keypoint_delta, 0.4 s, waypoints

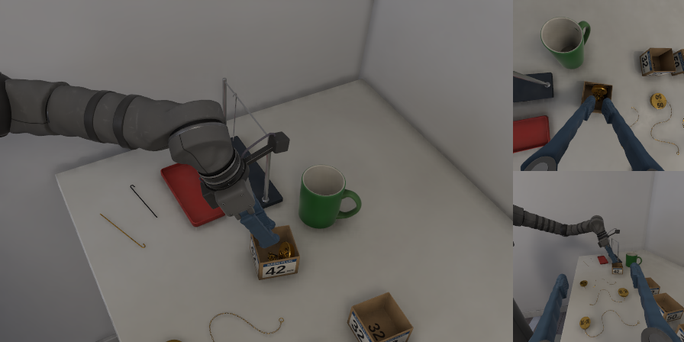R 83 611 201, -35 11 93, 93 -11 36, 124. L 44 750 590, 42 91 4, 20 -6 -98, 15. Camera 838, 3 72 70, 100 -4 0

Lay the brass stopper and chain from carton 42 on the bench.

L513564502
